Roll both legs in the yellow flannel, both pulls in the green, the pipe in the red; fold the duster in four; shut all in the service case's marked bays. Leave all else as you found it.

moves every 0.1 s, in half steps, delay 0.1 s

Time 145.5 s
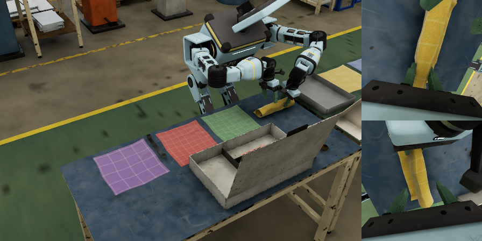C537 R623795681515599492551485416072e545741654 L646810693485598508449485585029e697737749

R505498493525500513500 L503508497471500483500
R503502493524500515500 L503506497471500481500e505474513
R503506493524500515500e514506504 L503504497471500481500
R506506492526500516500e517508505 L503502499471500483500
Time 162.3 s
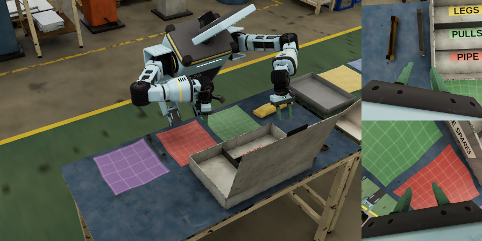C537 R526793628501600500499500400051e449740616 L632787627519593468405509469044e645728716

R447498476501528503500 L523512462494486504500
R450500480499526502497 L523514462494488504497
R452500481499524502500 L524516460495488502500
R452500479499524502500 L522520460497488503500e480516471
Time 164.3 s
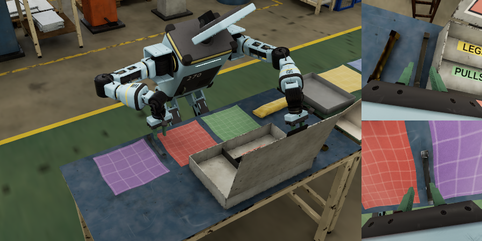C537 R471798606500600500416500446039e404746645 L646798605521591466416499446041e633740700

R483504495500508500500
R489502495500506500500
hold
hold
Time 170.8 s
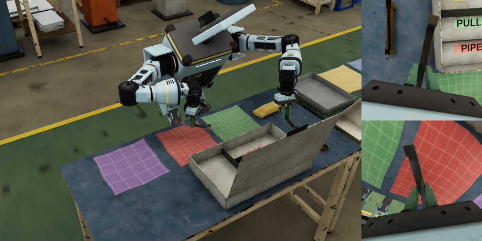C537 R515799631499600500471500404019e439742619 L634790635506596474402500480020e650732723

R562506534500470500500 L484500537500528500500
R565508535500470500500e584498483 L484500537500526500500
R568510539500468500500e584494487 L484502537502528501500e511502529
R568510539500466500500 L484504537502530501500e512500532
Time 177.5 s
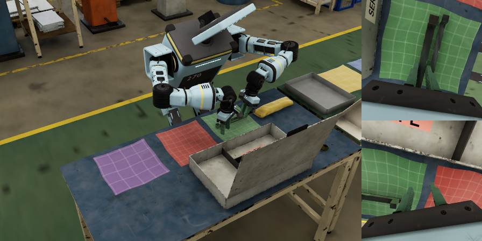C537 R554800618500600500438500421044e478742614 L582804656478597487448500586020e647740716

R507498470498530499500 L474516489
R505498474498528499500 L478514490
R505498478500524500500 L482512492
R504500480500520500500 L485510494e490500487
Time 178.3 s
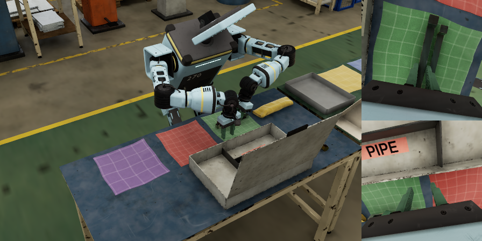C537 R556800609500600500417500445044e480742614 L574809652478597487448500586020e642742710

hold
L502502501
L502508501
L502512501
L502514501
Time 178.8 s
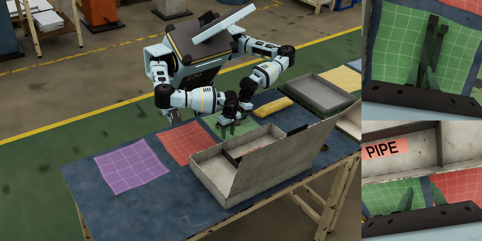C537 R556800609500600500417500445044e480742614 L574810652478597487448500586020e642742710

L504516502
L502514501
L502512501
L500510500
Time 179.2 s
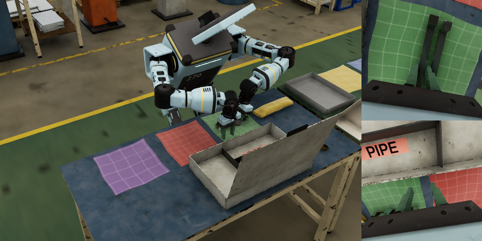C537 R556800609500600500417500445044e480742614 L575814653478597487448500586020e643745710

L500506500
L500504500
hold
hold
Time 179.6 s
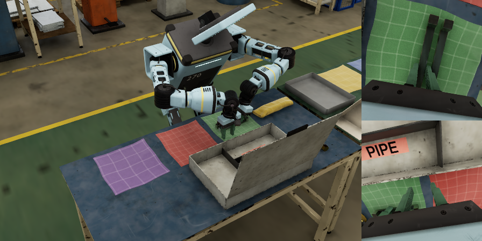C537 R556800609500600500417500445044e480742614 L575815653477596486448500586020e643745710

L500504500501500498510
L500504500501500498507
hold
hold
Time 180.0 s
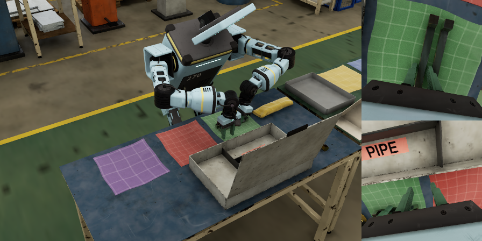C537 R556800609500600500417500445044e480742614 L575815653478597486448500586027e643745710

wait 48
L502494501
L502484501
L504472502
L505466504500500500503
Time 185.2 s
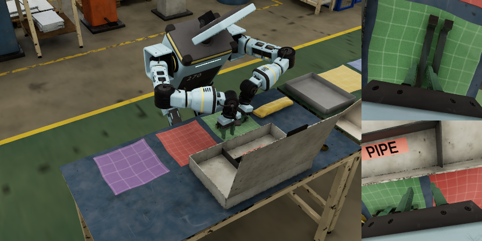C537 R556800609500600500417500445044e480742614 L575813653478597487448500586027e643745710

L505466504
R502500501 L505472502
L508480501503498499500
R502500501 L513486501503494497500
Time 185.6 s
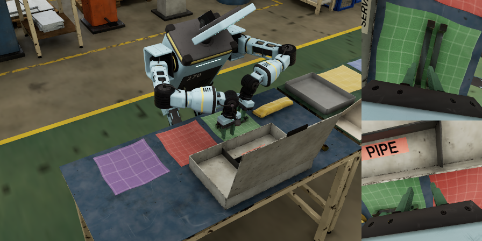C537 R556800609500600500417500445044e480742614 L576806653478597486448500585030e644741712

R502500501 L518490499504488495500e499480502
R504500502 L521492498505482493504
L525492498508478492500
R502502501 L529494498509474491500
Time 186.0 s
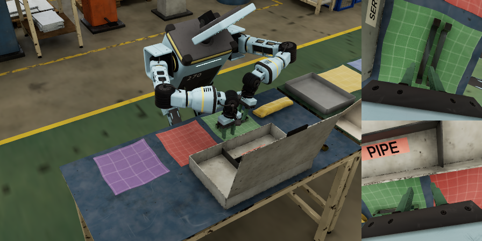C537 R557800609500600500417500445044e480742614 L580803653483598488439499579034e644737712

R502502501 L530492496509472489500
R504502502 L530494496511470490504
L531496494510466491500
R504500500 L533496495510466491500
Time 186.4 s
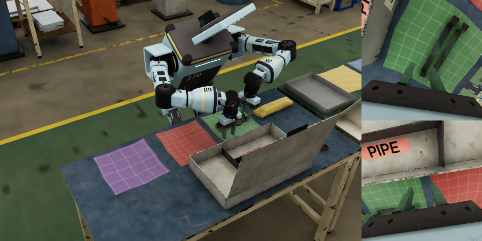C537 R557800609500600500417500445044e481742614 L586802653491599493425498566038e643735712

R504500500 L531496494509466491500
R504500502 L527496492508466492503e492484494
R502502501 L522498490507468494500
R502500501 L520498489504470495500
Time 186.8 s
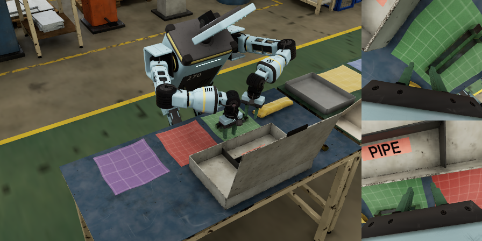C537 R558800610500600500417500445044e482743614 L594801651499600499409499542041e641732710

R504500502 L517500490501470498500
R505502502 L516500489500470500500
R505504502500502500500 L515502487500470500500
R506504501 L514502484500468500503
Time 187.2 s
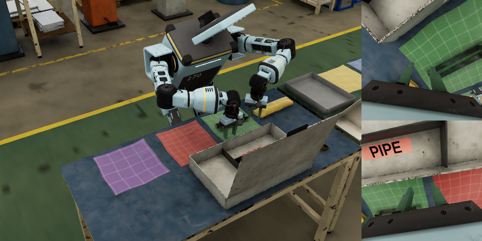C537 R559801610500600500417500445044e483743614 L597801649500600500402500520041e641732710

R506504501 L514502484500466500500
R507504503 L515502485498466499500e495494496
R507504503500502500500 L515504485498466499500
R507504503 L514504484500466500500
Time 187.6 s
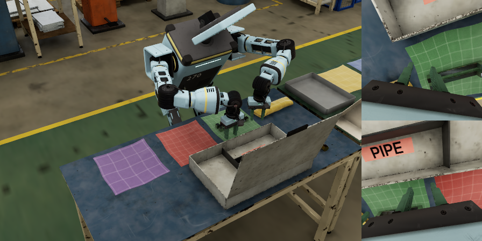C537 R561801610500600500416500446044e484743614 L600802646500600500400500497044e640732709

R508506501500502500500 L513506486500468500500
R508506501 L514504484500470500500
R508506501500502500500 L514506484500470500500
R508506501 L510506487498472499500
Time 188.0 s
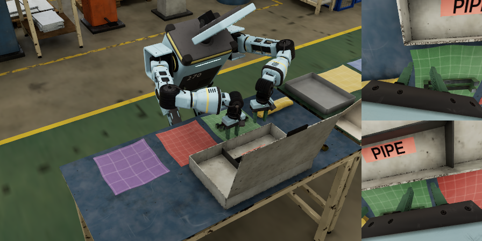C537 R562803611500600500415500447044e486744615 L604803642500600500405500470044e639733708

R507506503 L509506489498478499500
R505506502 L509506489500482500500
R504508500500502500500 L507506490500484500500
R504510500e502502501 L506508492500490500500e493498495
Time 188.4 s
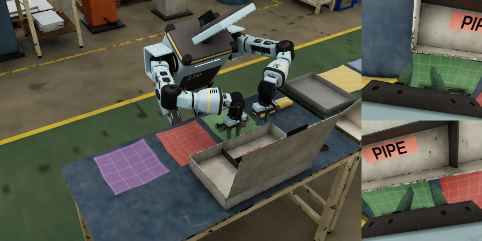C537 R564804611500600500415500448044e487745615 L606804640500600500411500454044e639734707

R505512502e502498501 L505510493500494500500
R505512502 L503512493500496500500
R504516502 L502518495500496500500
R504522500 L504522495
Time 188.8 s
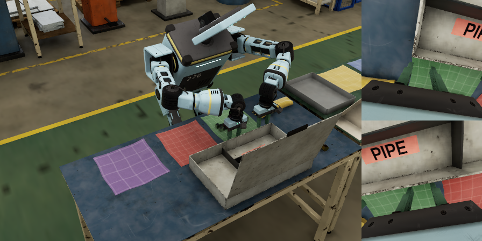C537 R565807612500600500414500448044e489745615 L607807638500600500413500450044e638735705

R504524500 L503522497500498500500
R502520501 L502520496
R502514501 L500516496498498499500
R500510500 L501512498
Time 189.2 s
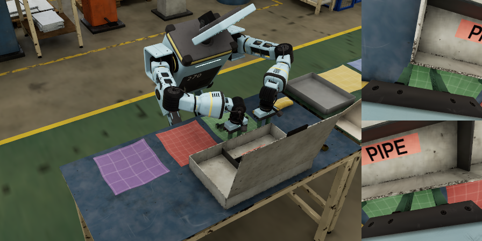C537 R566811612499600500415500448044e489748615 L607811637500600500414500449044e638737705

R500506500
hold
hold
R500502500500500500495 L502502501500500500496
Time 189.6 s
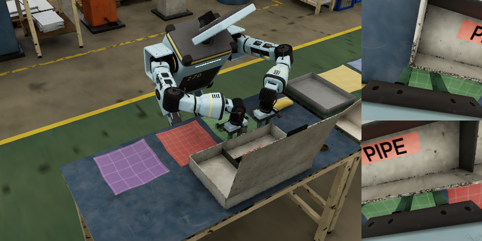C537 R566812612500600500415500448044e489748615 L607812637500600500415500448044e638738705

R497506501500500500491 L504506502500500500492
R497510501 L505510502
R496512500 L505510502
R497510501 L504510502
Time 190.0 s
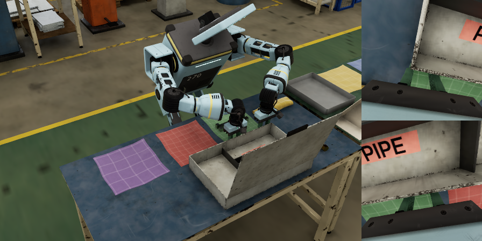C537 R565814612500600500415500448035e489749615 L608814637500600500414500448036e638739705

R499508502 L500510500
R500508500 L500508500
R500506500 L500506500
R500504500
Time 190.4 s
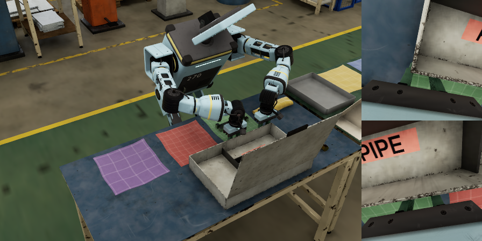C537 R565815612500600500414500448035e489750615 L608815637500600499415500448035e638740705

hold
hold
R502504501500500500493 L498504499502500501494
R502504501500500500490 L498504499502500501490
R502504501 L496504498
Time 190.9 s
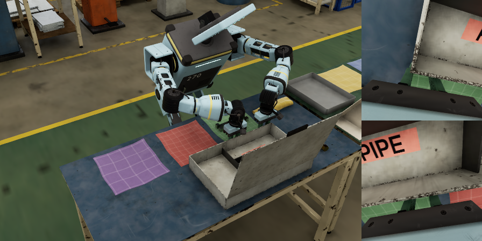C537 R565815612500600500415500448026e489750615 L608815637499600500414499448026e638740705

R502504501500500500493 L498504499501500498493
R504504502 L498504499
R502504501500500500495 L498504499500500500495
R502504501 L496504498
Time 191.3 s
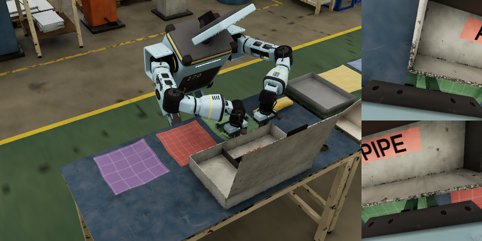C537 R566815613500600500415500448014e490750615 L607815637500600500414500448014e638740704

R502504501500500500495 L496504498500500500496
R504504502
R502504501499500502497 L499504497501500498497
R502504501 L497504497
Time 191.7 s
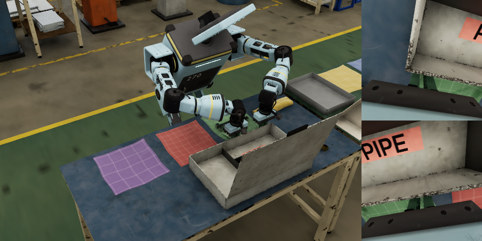C537 R567815613500600500415500448004e490750616 L607815637500600499414499448005e637740704

R503504499500500500495 L496504498500500500495
L496504498
R502504501
L498504499
R502504501
hold
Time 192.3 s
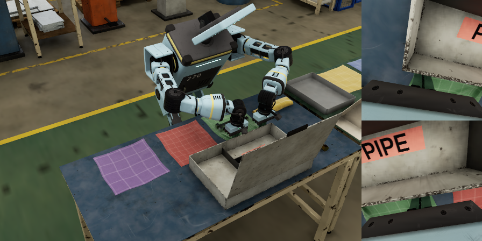C537 R567815613500600500415500448002e491750616 L606815636500600499414500448002e637740703

hold
hold
R500498500 L497496501e498490499
R499488502496500498500 L497488503498500499500
R498474505495500498500 L498474505495500496500
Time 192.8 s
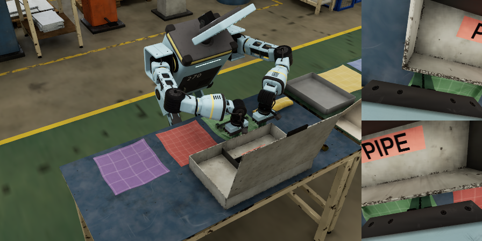C537 R567815613500600500415500448002e491750616 L606815636500600499414500448002e637740703

R497462507493500495500 L496464509493500495500
R494460508492500494500e482468496 L493460510491500496500
R494462508492500494500e484468497 L493462510491500496500
R494464513493500497500e486478498 L494464513492500494500
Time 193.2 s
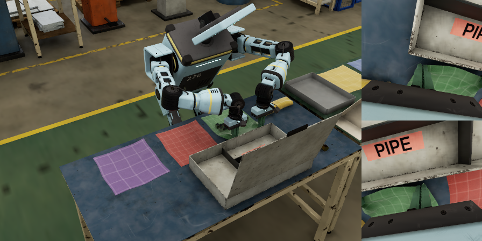C537 R566806615505600493415500448002e487744615 L604806639504600493414499448002e639733707

R492468514491502496500e486480498 L491468516492500494500
R488468517490500493500 L489470519492500494500
R487468520490500493500 L488470521490500493500
R485472524490500493500 L486472522490500493500
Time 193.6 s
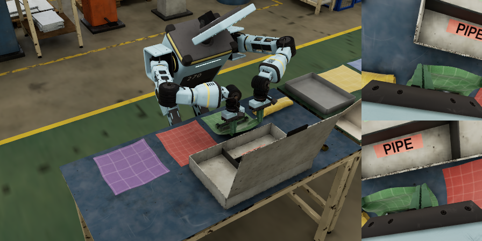C537 R564800618508599487415500448002e484741615 L603800642508599487414500448002e640729710

R484478526490500493500 L485476524490500493500
R483482528490500493500 L485482528490500493500e505476518
R483484529490500493500 L483486529489500495500e503476517
R481488533488500492500 L482488531487500494500
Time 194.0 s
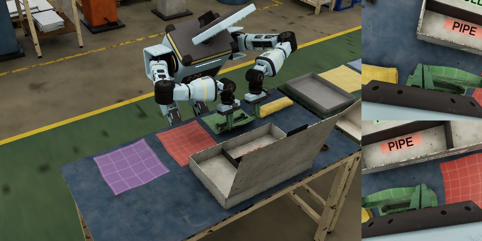C537 R560795625514596477415500448002e479737614 L598795648513596477414500448002e642722715

R478490534487500494500 L480490535488500492500
R479492532489500495500 L480492535490500493500
R481494533490500493500 L481494533490500493500
R482500531490500493500 L482500531490500493500
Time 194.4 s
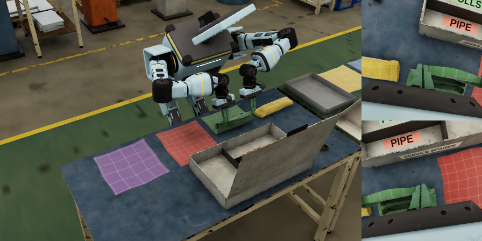C537 R556793633519593469415500448002e477735614 L594793656519593469414500448002e642719717

R482506531490500493500e502496501 L482506531490500493500
R483512529492500494500e505494502 L483510529490500493500
R483516529491500496500e509500500 L483514528492500494500
R483518528491500496500 L484518526491500496500
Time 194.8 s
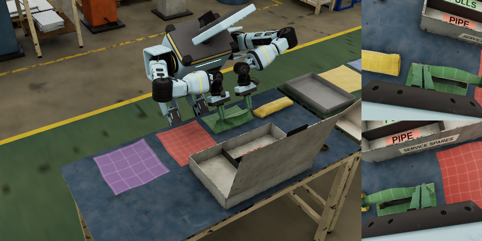C537 R552795639523589462415500448002e478735614 L590795662523589462415500448002e641719716

R485520524493500495500 L485520524491500496500
R486524522493500495500 L488524523493500495500e488504482
R487526520493500495500 L487526520493500495500
R487530520495500498500 L487530520495500498500
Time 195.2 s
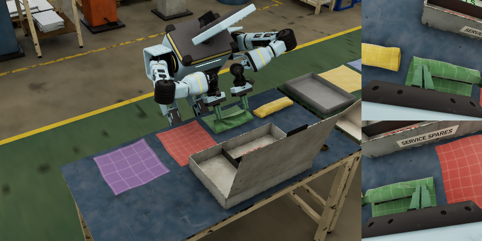C537 R549799644526587457415500448002e480737614 L587799667526586457415500448002e640720713

R489530519495500498500 L489530519495500498500
R492524514495500498500 L494526515
R494518508496500498500 L494516508496500498500
L496508505
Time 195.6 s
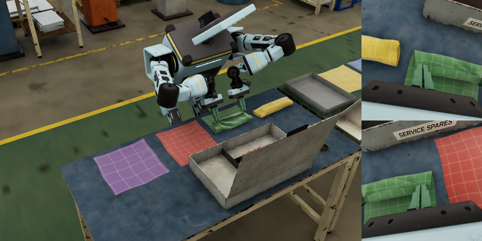C537 R547805647528584454415500448002e484742614 L585805670528584454415499448002e638725708

R499502502 L499504502
hold
hold
hold
R499502502502500501500 L499502502
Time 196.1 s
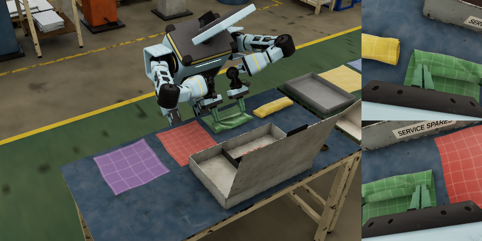C537 R547806648528584454415500448002e484743614 L585806671528584453415499448002e637726708

R496506505 L498504505502500501500
R495510507504500502500 L496508509505500502500
R493510510505500502500 L493510510505500502500
R494508508505500502500 L494510508505500502500
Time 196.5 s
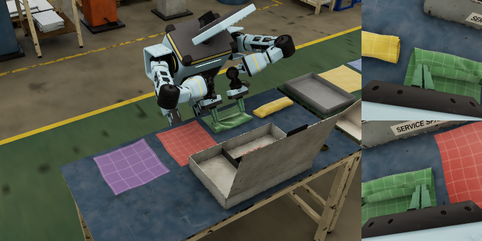C537 R546807649527585455415500448002e484744614 L584807672527585455415500448002e637726708

R497506507504500502500e504496502 L497508507
R498504504 L498504504502500501500
hold
hold
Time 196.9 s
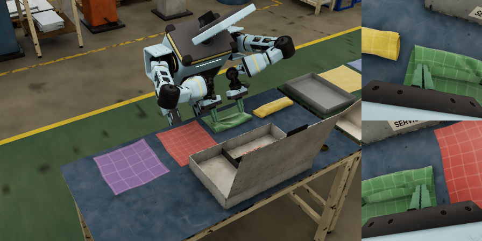C537 R545808650526586457415500448002e484744614 L583808673526587457415500448002e637727707

R500500500499500502510 L500500500500500500510
R500500500499500502506 L502500501500500500506
R498500499500500500511 L502500501500500500511
R496500500 L501500503
R496500500500500500520 L501500503500500500516
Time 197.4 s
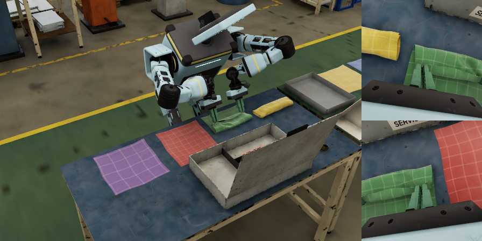C537 R545808650526587457415500448013e484743614 L584808673526587457415500448017e638727707

R496500500 L502500505
R495500502502500501503 L502498505500500500503
R491496505504500502500 L500496509504500502500
R489492506505500502500 L499492513505500502500
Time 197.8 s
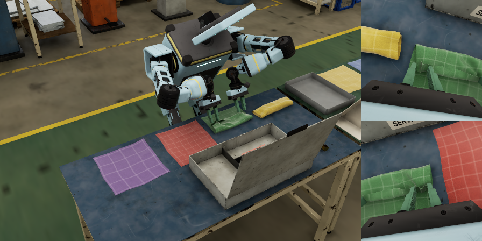C537 R544808650525587458415500448029e483743614 L584808675526587458415500448029e638727708

R488488508508500506500 L497488516508500506500e504480515
R486484511512500508505 L495484517512500508505e505476518
R487482510512500508500 L496482514512500508500e509484519
R490484507512500508504 L497484512512500508504
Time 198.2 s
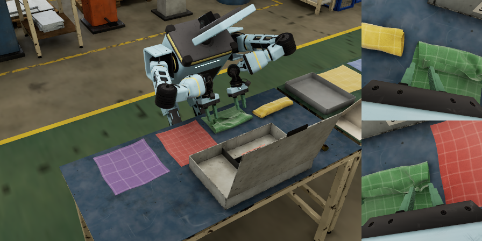C537 R541806652522590463415500448034e481742614 L583806678522590463414500448034e639724711

R494486504510498507500 L499488506513502506500
R499488502508494508505 L500488500512506503505
R503488499507488510500 L499486497513512501500
R503486497509484510505 L500486496513516501505
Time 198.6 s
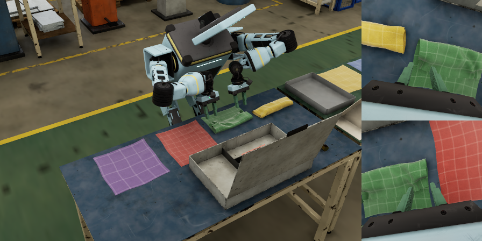C537 R540802653517594471417499445043e477739614 L583802679517594471413501451043e641721715

R502486495508480512500 L501488494513522501500
R504488495506474511506 L501488494513526499506
R507488494504470511500 L501488492513528499500
R506488492503470512505 L502488490513530499506
